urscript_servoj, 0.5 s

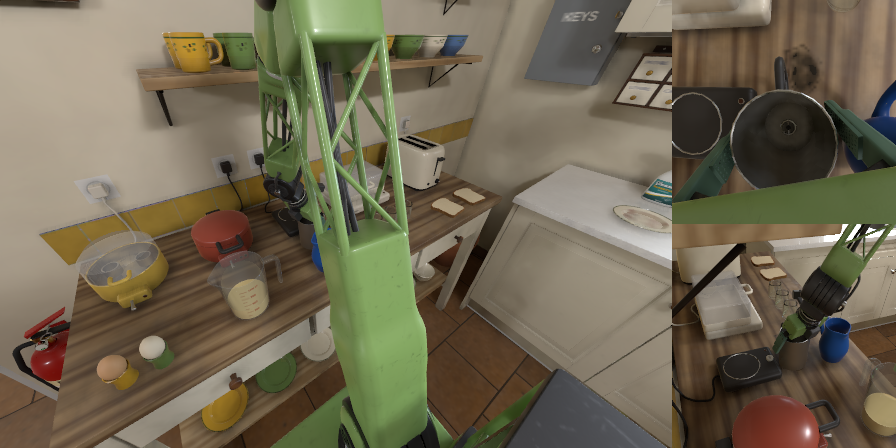R joints 9 19 133 126 -28 115, 606 -178 69, 11 -40 -91, -97 -26 0, 104. Torso joints 556. Camera 11 145 591, 65 -45 -61, -57 -82 0
servoj([0.1535, 0.3336, 2.3207, 2.1968, -0.4927, 1.9990])
rq_move(0)
set_torso([0.556])

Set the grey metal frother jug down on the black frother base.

rq_move(69)
